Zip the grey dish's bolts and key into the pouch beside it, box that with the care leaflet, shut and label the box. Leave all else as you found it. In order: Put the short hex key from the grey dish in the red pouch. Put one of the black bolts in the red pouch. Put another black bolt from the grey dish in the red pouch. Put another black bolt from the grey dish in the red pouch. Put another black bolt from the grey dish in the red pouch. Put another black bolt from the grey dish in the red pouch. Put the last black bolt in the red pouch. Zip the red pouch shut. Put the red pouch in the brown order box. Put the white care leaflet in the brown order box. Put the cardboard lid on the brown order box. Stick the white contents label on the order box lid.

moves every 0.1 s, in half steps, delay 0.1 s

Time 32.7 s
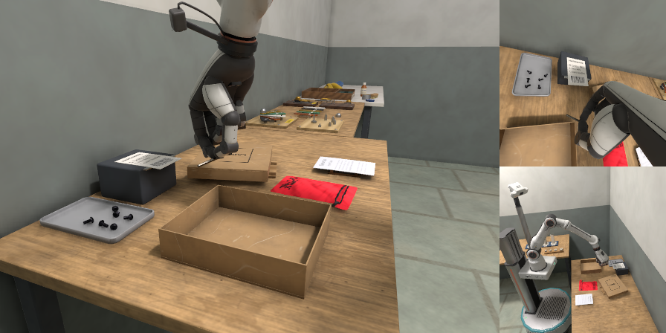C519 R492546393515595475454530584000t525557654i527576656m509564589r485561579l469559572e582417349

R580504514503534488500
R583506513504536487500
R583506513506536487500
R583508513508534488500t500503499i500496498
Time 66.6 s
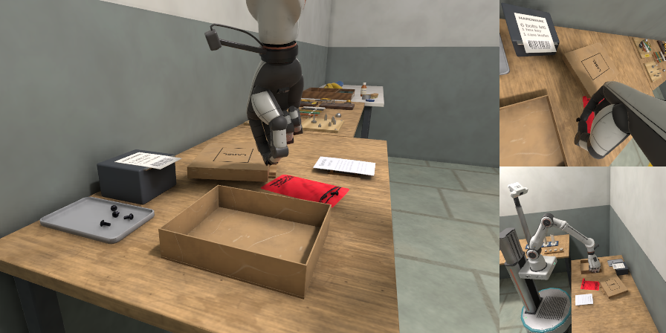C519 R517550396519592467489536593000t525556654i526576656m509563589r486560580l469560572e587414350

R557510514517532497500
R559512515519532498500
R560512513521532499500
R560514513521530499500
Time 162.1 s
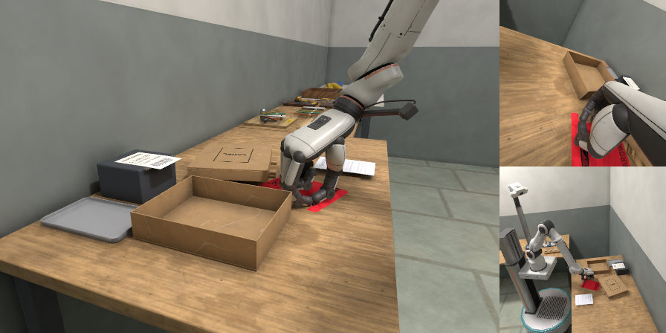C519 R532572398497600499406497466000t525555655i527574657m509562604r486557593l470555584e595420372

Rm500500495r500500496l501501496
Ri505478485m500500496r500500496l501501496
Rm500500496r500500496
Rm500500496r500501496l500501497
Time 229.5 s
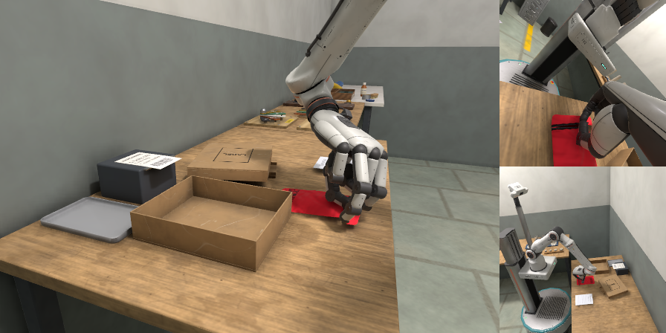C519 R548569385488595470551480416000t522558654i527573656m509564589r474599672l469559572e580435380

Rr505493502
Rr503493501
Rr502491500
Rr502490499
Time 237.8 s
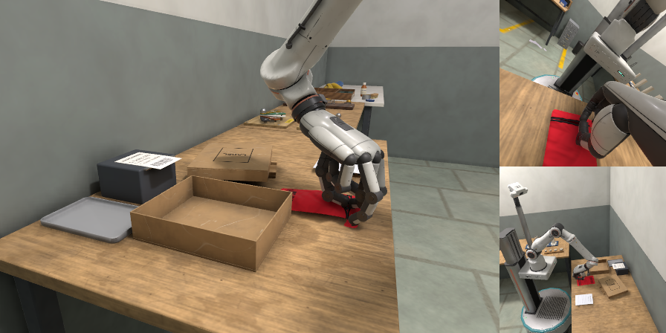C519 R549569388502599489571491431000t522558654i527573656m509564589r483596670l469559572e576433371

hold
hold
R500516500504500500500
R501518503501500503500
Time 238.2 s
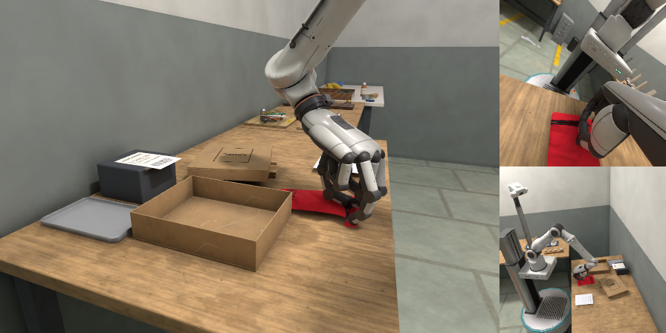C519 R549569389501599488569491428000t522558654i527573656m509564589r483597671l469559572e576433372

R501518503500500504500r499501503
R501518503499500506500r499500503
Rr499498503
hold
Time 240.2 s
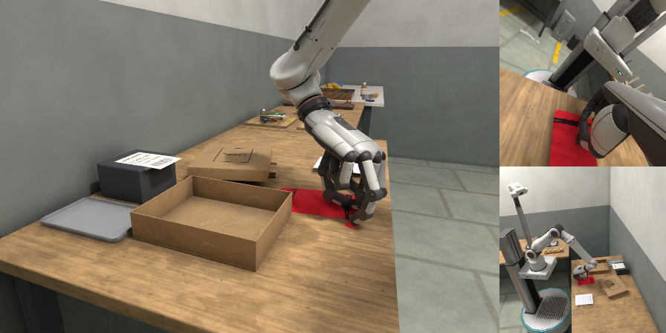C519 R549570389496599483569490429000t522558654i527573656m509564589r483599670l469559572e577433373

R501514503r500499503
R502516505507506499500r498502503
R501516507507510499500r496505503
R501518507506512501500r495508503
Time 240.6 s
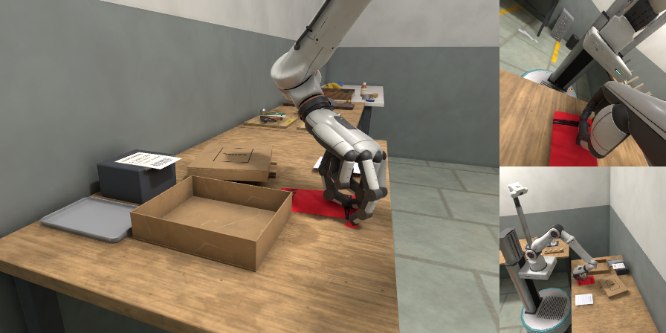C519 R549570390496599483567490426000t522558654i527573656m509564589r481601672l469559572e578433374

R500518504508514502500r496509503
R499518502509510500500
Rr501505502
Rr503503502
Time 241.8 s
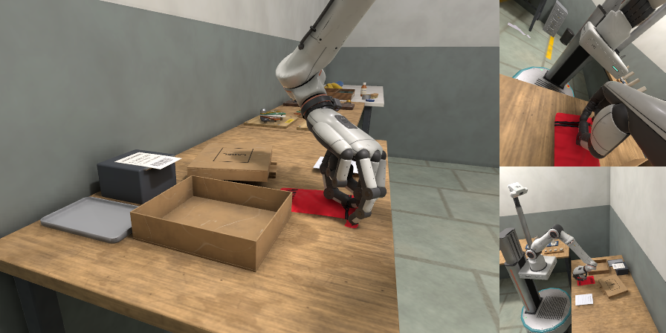C519 R549570390494598483562491422000t522558654i527573656m509564589r484606672l469559572e579433375

Rr505514500
Rr504516501
Rr502512502
Rr498505503
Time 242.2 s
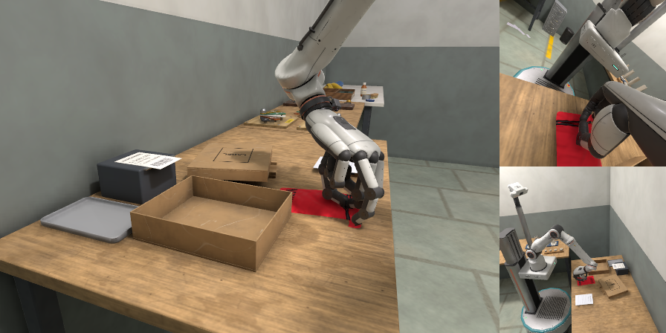C519 R549570391495599484562491422000t522558654i527573656m509564589r487613670l469559572e578433376

Rr495498503
R504514495r495492503
Rr495492503
Rr496492503
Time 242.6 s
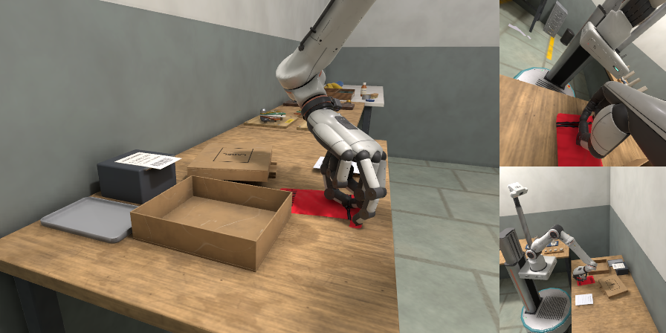C519 R550570391495599484563490423000t522558654i527573656m509564589r482608671l469559572e579433375

Rr499493503
Rr502497503
R496516500509506500500r505501502
R499516502513514502500r506505502
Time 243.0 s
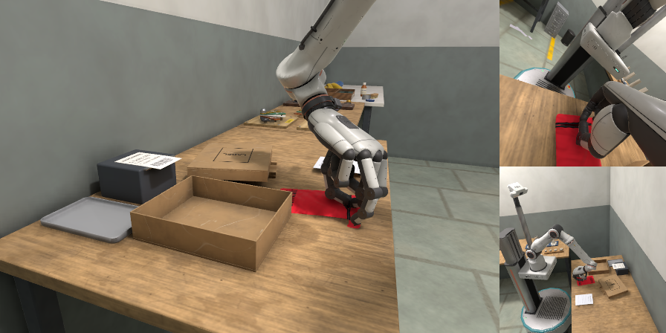C519 R550570390495598484563490423000t522558654i527573656m509564589r483606672l469559572e579433375

R503516504515520505500r506508501
R506516505517520506500r505508501
R506516505516516503500r503507501
Rr500503501
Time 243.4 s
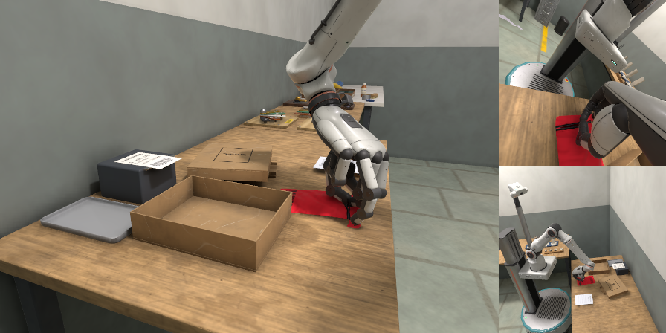C519 R550569391490599490552496415000t522558654i527573656m509564589r487614672l469559572e583429375

Rr497499502
R504518502509500500500r494493503
Rr495492503
Rr495492503
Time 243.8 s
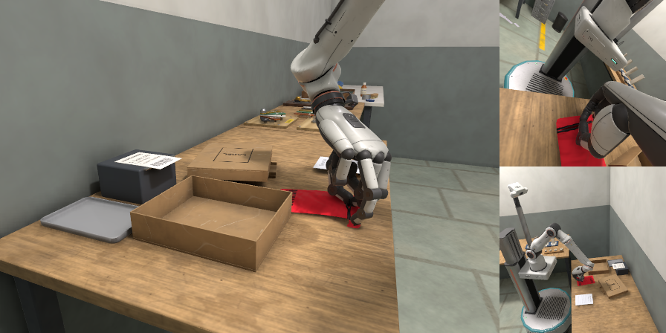C519 R551569391489599490552497415000t522558654i527573656m509564589r482612672l469559572e583429375

Rr497502502
Rr498511502
Rr501517501
Rr504517500
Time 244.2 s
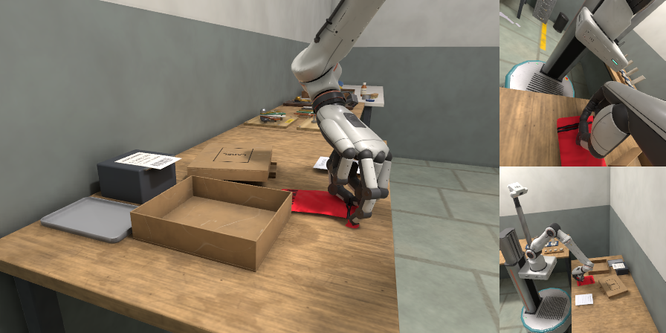C519 R550569392489599490552497415000t522558654i527573656m509564589r481614672l469559572e583429375

Rr506517500
Rr506517500
Rr504515500
Rr501511501
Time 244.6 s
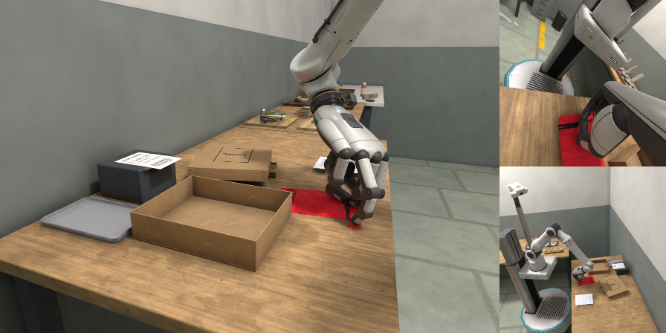C519 R549570392489599490551497414000t522558654i527573656m509564589r486622670l469559572e583429375

Rr496505502
Rr493499503
Rr494494504
Rr494492503
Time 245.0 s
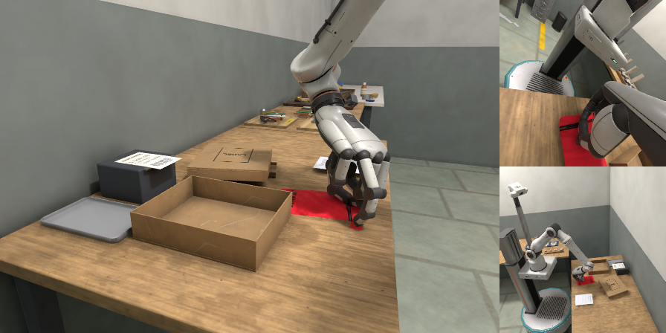C519 R551570392489599490551497414000t522558654i527573656m509564589r482620671l469559572e583429375

Rr496492503
Rr498494503
R495516502512506499500r502497503
R497516505512512499500r505500502
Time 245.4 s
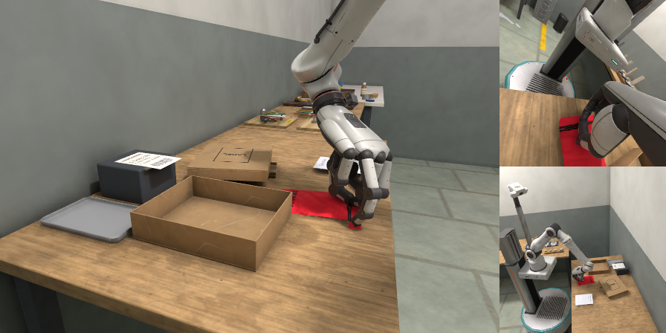C519 R551569392489599490552497415000t522558654i527573656m509564589r479617673l469559572e583429375

R498518508511514501500r507502501
R500518509511514501500r507502500
R501518507512510499500r506500499
R502518505r504495499
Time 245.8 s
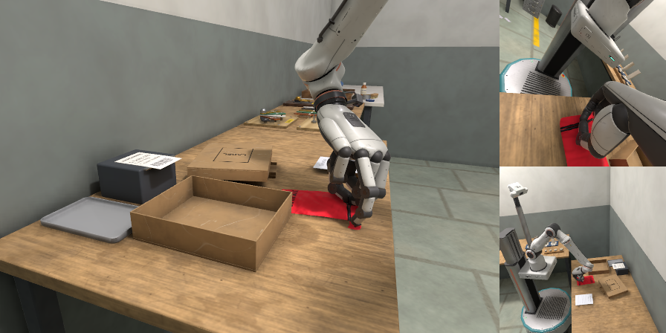C519 R550569393488599491544497410000t522558654i527573656m509564589r485624672l469559572e585429376

Rr501490499
Rr499485500
Rr496488501
Rr499496501
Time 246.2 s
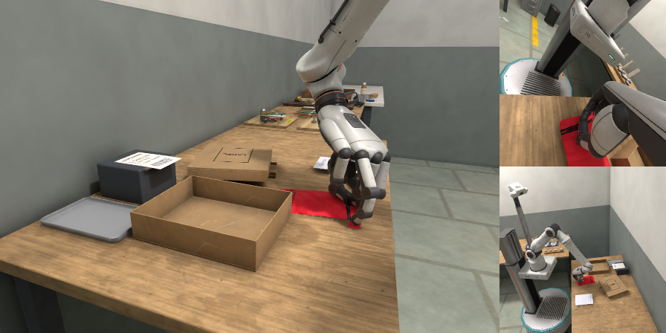C519 R551570393488599491544497410000t522558654i527573656m509564589r483620670l469559572e585429376

Rr502504501
Rr505509501
Rr507511500
Rr508511500
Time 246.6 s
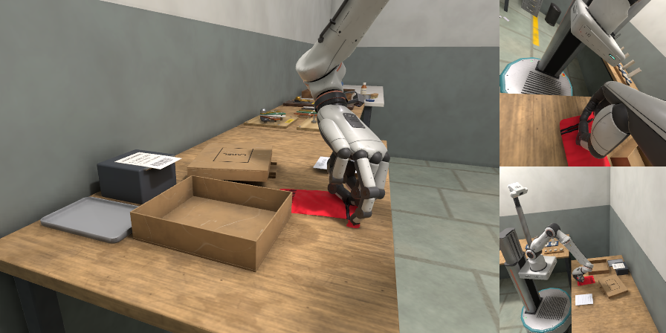C519 R550570394488599492544498410000t522558654i527573656m509564589r486624669l469559572e585429376

Rr507511500
Rr503507501
Rr497503502
Rr493499503
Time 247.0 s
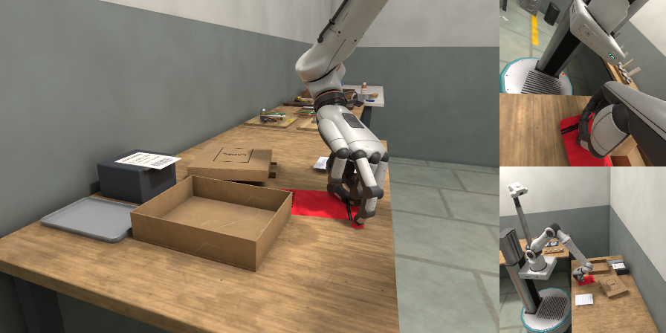C519 R550570394488599492543498410000t522558654i527573656m509564589r489628669l469559572e585429376

Rr493495504
Rr493493504
Rr494493504
Rr496495503
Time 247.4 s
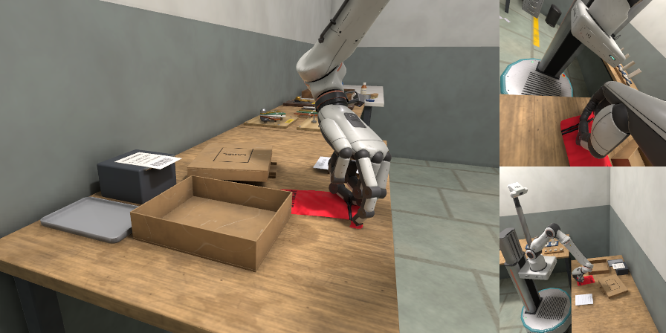C519 R551570393489599491545498411000t522558654i527573656m509564589r482623671l469559572e585429376

Rr499499503
R496516505512506499500r503503501
R497516507512510499500r507506500
R498518508511512501500r507507499
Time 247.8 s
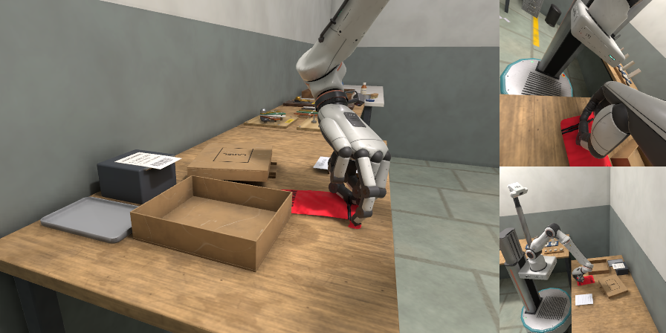C519 R551569394488599492543498410000t522558654i527573656m509564589r484627671l469559572e585429376

R500516509511510501500r507505498
Rr506500499
R504514502r504493500
Rr500489502
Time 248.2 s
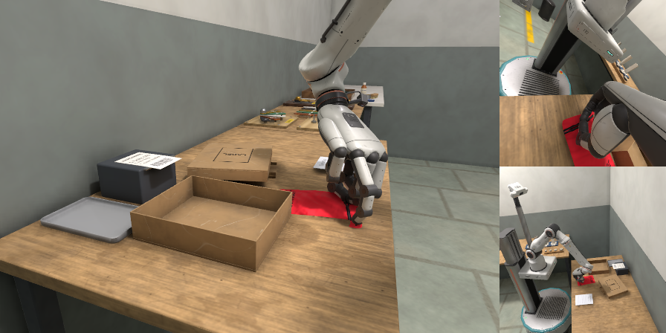C519 R550570395487599493538499408000t522558654i527573656m509564589r489632668l469559572e586429377

Rr496491503
Rr495494504
Rr500503502
Rr504508500
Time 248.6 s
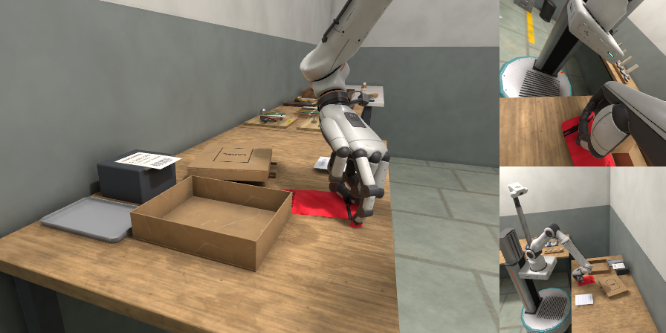C519 R551570395487599493539499408000t522558654i527573656m509564589r486630670l469559572e586428377

Rr508514498
R501514498510502498500r509516497
Rr507516497
Rr502506499
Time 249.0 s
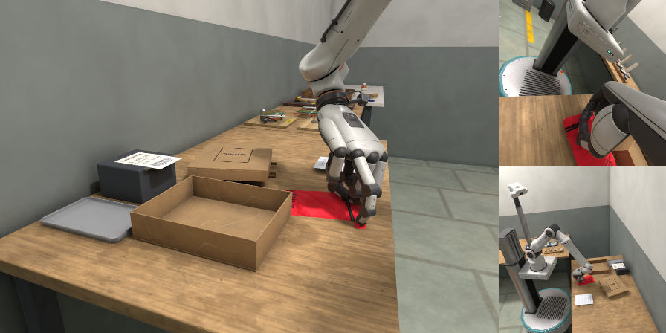C519 R550570396488599494538499407000t522558654i527573656m509564589r494644666l469559572e586429377

Rr493496504
Rr492493505
Rr492494505
Rr492493505
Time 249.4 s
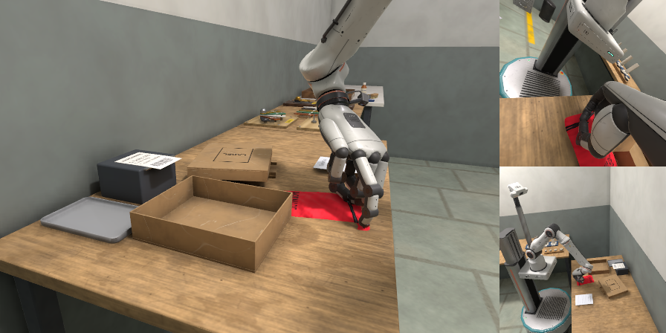C519 R551570395488599494539499408000t522558654i527573656m509564589r489642669l469559572e586428377

Rr492493505
Rr492493505
Rr492493504
R496516500511504501500r493490504
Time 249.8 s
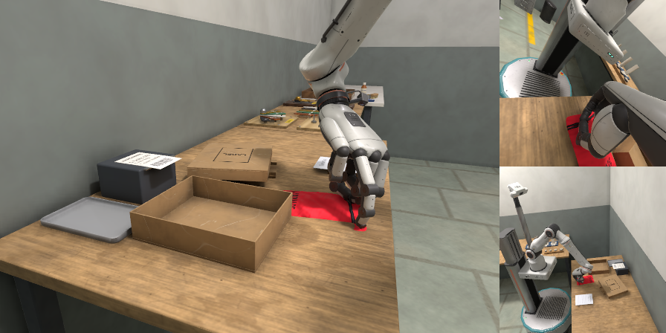C519 R551570395488599493540498408000t522558654i527573656m509564589r481640672l469559572e586429377

R496516505513508502500r496488503
R497516507513510500500r500485502
R496516509515510501500r504483502
R496516509515510501500r508483501
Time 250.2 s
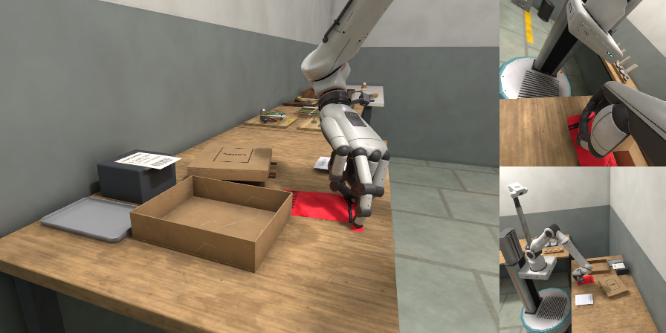C519 R551570396487599493537498407000t522558654i527573656m509564589r478641672l469559572e587429377

R496516509r509483501
Rr508483501
Rr507483501
hold
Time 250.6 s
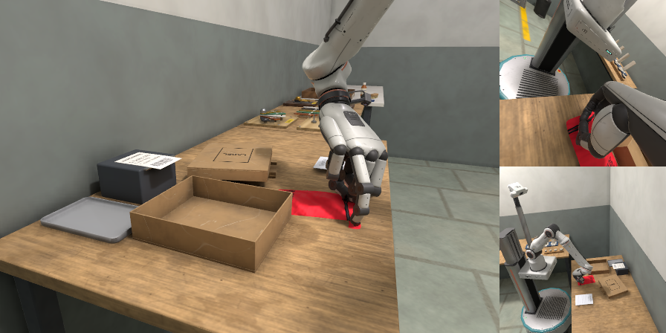C519 R551569397487599494534499406000t522558654i527573656m509564589r485637671l469559572e587429378

Rr504497502
Rr502501502
Rr501503501
R503518499r499505501
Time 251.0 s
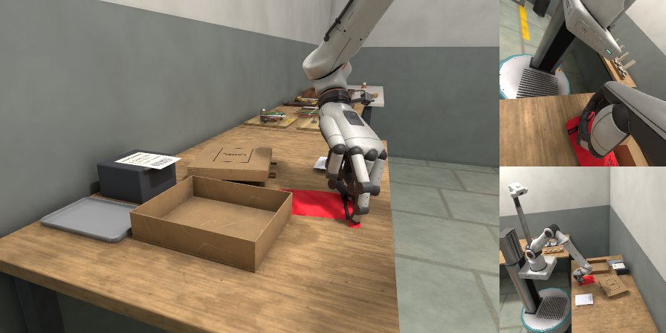C519 R550569398486599494534499406000t522558654i527573656m509564589r487639671l469559572e587428378

Rr497506500
Rr496506500
Rr496507500
Rr498505501
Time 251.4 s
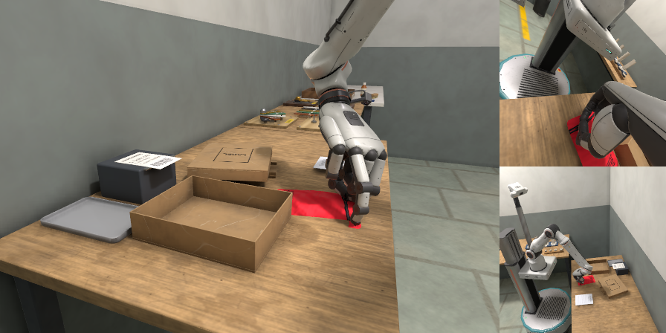C519 R551570398487599495534499406000t522558654i527573656m509564589r483643670l469559572e587429378

Rr500503501
Rr503501502
Rr504500502
Rr506499502
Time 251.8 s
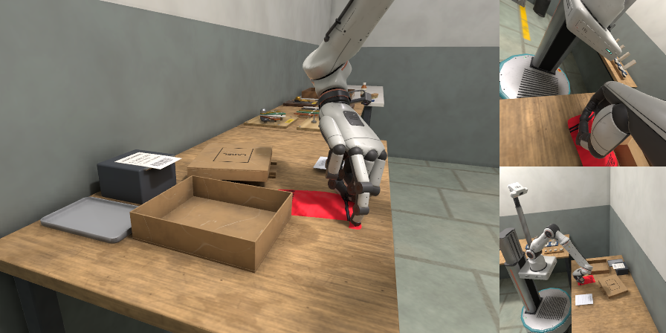C519 R550569398486599494534499406000t522558654i527573656m509564589r484644672l469559572e587428378

Rr506501501
Rr505502501
R504518500514500498500r504503500
R505518503514502498500r502504500
R506518505514504498500r500503500
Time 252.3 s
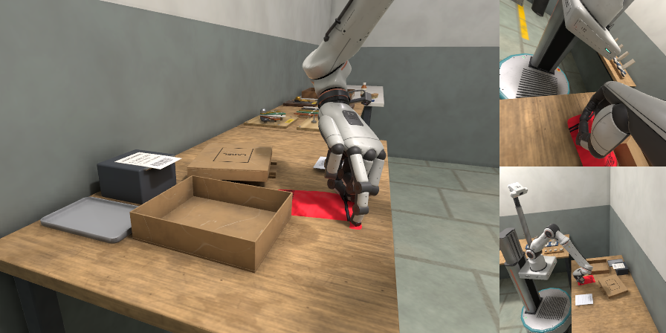C519 R550569398486599495532499405000t522558654i527573656m509564589r487646671l469559572e587429378

R505518507516502499500r499501500
Rr498496501
Rr498490502
Rr499485504
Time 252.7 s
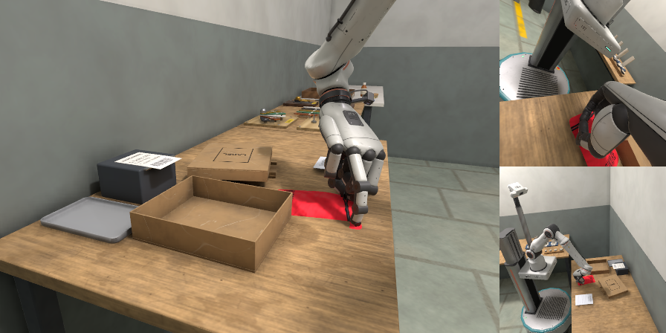C519 R551570400486599496530500405000t522558654i527573656m509564589r484651670l469559572e588428378

hold
Rr500496502
Rr500503500
Rr500509498
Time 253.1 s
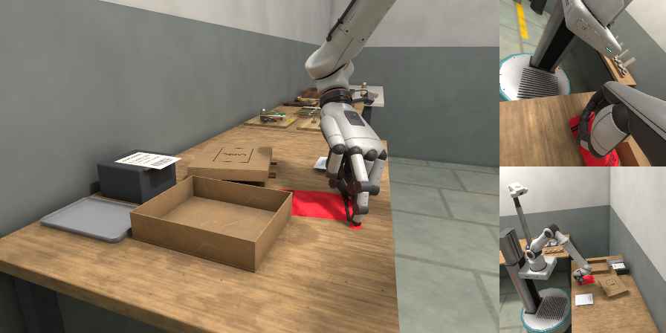C519 R551570399486599496531500405000t522558654i527573656m509564589r483650670l469559572e588428378

Rr500514496
Rr499515495
R502512496512502499500r499512496
Rr500501500
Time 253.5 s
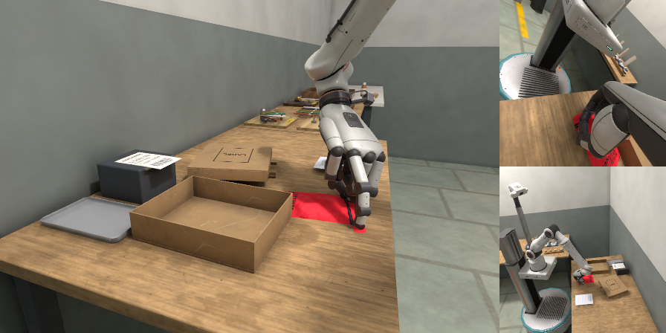C519 R551571400487599498530502405000t522558654i527573656m509564589r482666664l469559572e588428378

Rr500493504
Rr500490505
hold
hold
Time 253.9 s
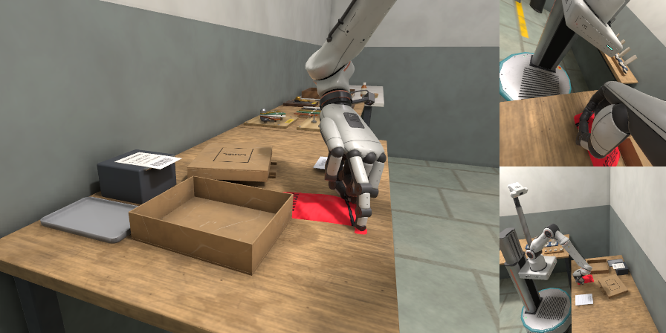C519 R551571399487599498530502405000t522558654i527573656m509564589r481664666l469559572e588428378

hold
R499510502r501492504
R499512506511502501500
R499512511513506500500
R499512511513506500500r501486506
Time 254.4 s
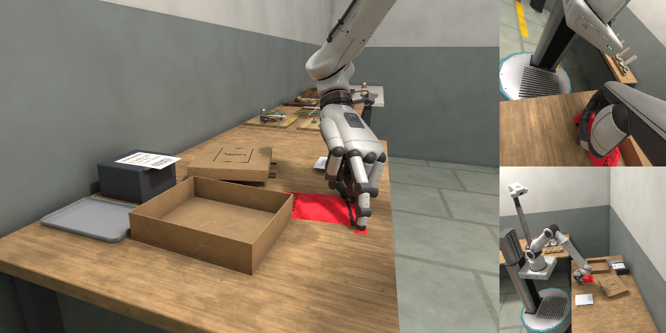C519 R551571400486599498529502404000t522558654i527573656m509564589r481667665l469559572e588428378

R499512511513504500500
R498512508513504500500r502483506
hold
hold
